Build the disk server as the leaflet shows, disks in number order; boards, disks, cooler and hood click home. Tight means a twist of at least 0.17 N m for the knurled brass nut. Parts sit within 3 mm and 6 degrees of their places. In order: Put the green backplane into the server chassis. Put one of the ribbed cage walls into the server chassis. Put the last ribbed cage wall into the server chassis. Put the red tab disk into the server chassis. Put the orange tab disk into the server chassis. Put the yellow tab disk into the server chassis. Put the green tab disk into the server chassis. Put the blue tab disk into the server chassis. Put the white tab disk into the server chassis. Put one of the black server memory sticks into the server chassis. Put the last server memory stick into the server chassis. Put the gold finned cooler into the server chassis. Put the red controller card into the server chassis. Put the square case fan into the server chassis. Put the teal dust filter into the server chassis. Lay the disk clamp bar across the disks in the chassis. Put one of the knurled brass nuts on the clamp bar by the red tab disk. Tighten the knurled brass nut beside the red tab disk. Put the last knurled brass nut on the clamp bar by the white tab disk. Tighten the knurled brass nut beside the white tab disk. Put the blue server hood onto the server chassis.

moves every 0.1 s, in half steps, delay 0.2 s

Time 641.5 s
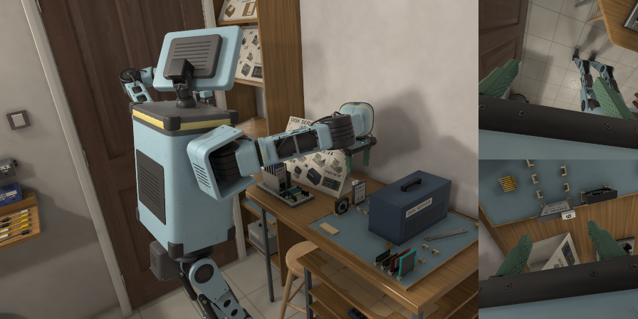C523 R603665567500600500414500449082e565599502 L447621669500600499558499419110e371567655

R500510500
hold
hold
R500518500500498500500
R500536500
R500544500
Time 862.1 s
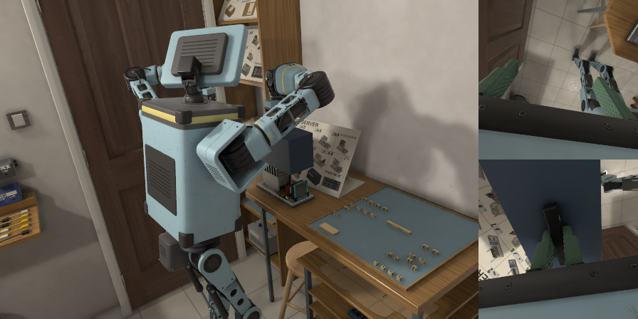C523 R533627611500600501414500449015e558574538 L449621681501600499561499420110e373567666

R500574500e508528508
R498574499
R498572499
R500566500
R500558500
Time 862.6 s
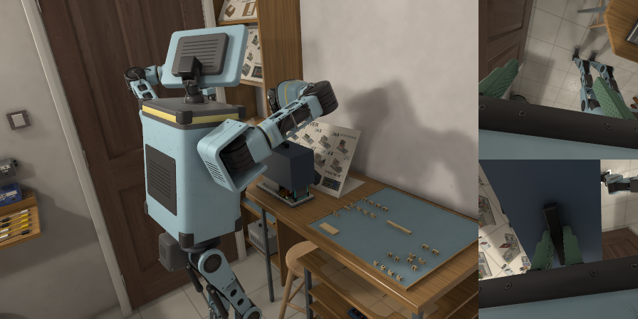C523 R533650611500600501414501449015e561584540 L449621681500600499561499420110e373567666

R498540501
R498524501
R500518500
R500516500
R502516499
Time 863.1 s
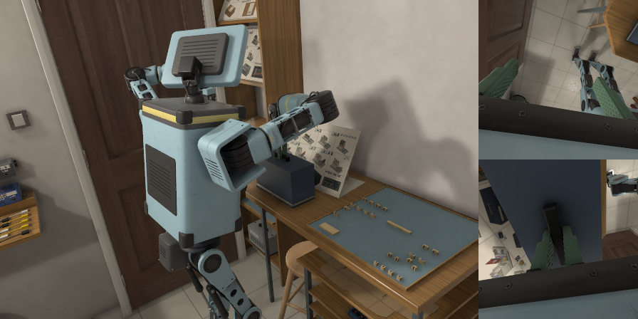C523 R532662611500600501414500449015e562590542 L449621681501600499561499420110e373567666

R502514499
R502520499
R504524499
R504526499
hold
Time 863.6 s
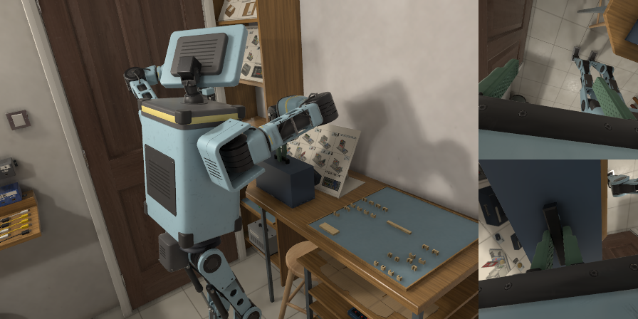C523 R532664611500600501414501449015e562591542 L449621681501600499561499420110e373567666

hold
R504512499
R504502499
R504496499
R504492499
R504490499
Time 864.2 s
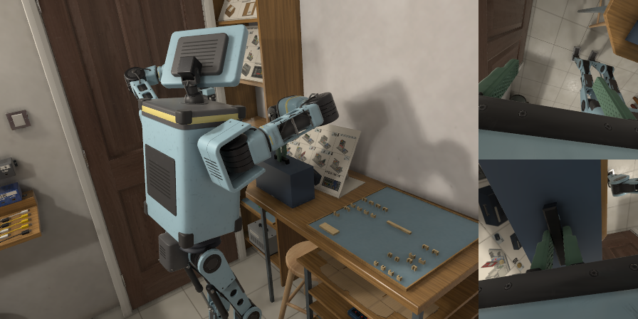C523 R532664611500600501414501449015e562591542 L449621682500600499561499420110e373568666

hold
hold
R504494499
R504500499500500500520
hold
hold
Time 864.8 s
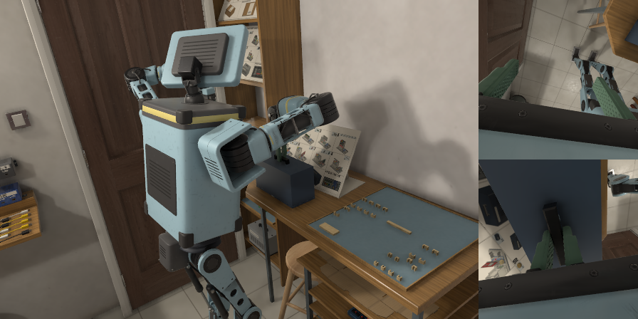C523 R532664611500600501414501449018e562591542 L449621681501600500560499420110e373567665

hold
R500498500
R500478500
R499456498e494470493
R494448487
